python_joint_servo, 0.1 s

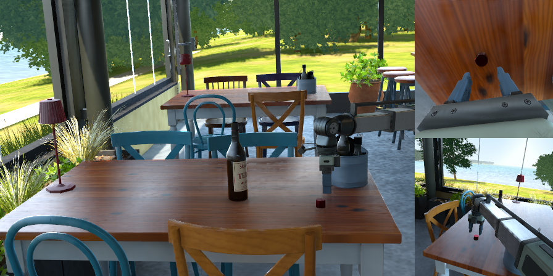R joints 49 94 118 174 0 -94 -135, 564 -598 844, 0 0 -100, -100 7 0, 58. Camera 2374 -713 1442, -96 -16 -22, -15 99 -6
arm.servo_j([0.862, 1.649, 0.118, 0.174, 0.005, -1.649, -2.357])
arm.gripper.move(0.058)

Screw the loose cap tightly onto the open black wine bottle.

arm.servo_j([0.866, 1.643, 0.120, 0.176, -0.002, -1.639, -2.362])
arm.gripper.move(0.048)
